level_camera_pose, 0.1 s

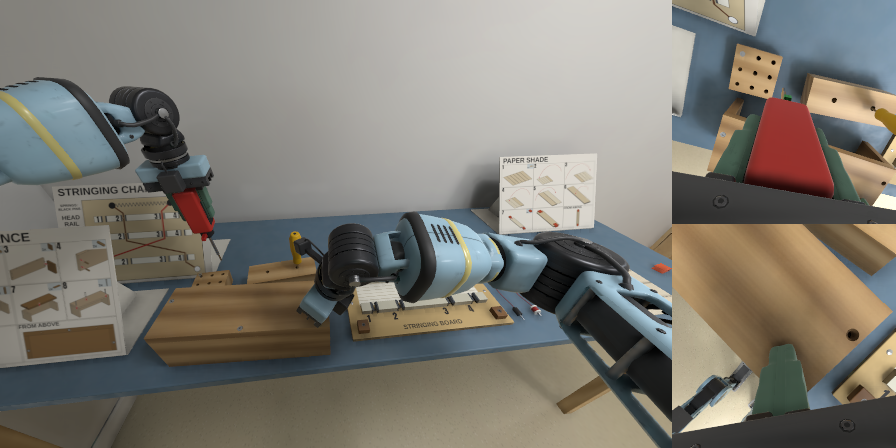R -48 414 280, -34 92 19, 47 0 88, 0. L -309 265 426, 2 100 7, 98 -4 21, 42. Base. Camera 547, 0 57 82, 100 0 0
R488603320466592519547500588000 L423566356502600507598496521042 B500500500

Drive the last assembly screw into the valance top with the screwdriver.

R488607320467593518547500588000 L412572361501600504598498522032
